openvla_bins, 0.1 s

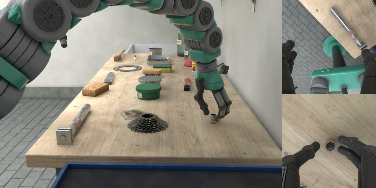R 220 57 991, 21 88 42, 62 22 -75, 34, tips 0 -26 146, 12 25 146, -12 25 146. L -273 -166 1005, 2 96 29, 63 21 -75, 126, tips 0 75 145, 12 -74 147, -12 -74 147. Camera 379, -2 -96 -29

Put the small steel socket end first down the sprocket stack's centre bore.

128 128 128 122 125 137 69 128 128 128 128 128 128 128 128 128 128 128 128 128 128 128 255 128 128 128 128 128 128 128 128 128
